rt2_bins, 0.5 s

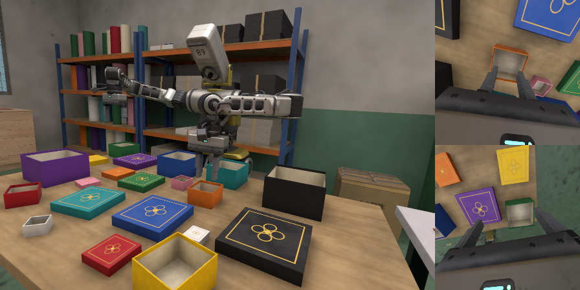R 374 -353 995, 0 0 -100, 0 -100 0, 110. L 510 239 886, 0 0 -100, 9 -100 0, 41. Base. Camera 1043 552 1097, -87 -46 -19, -48 88 5

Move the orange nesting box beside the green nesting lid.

0 128 128 128 128 128 128 0 128 128 106 130 128 130 161 128 128 128
